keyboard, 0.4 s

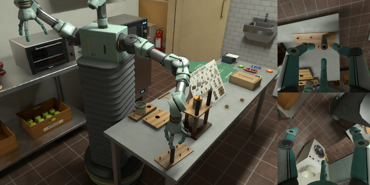R -614 395 1326, 0 100 0, 92 0 -38, 142, tips 0 -82 147, 71 41 147, -71 41 147. L 176 854 931, 0 100 1, -39 0 -92, 53, tips 0 34 146, 30 -18 146, -30 -17 146. Base. Camera 1001, 0 51 86, 100 1 0

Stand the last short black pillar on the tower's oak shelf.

L> f1
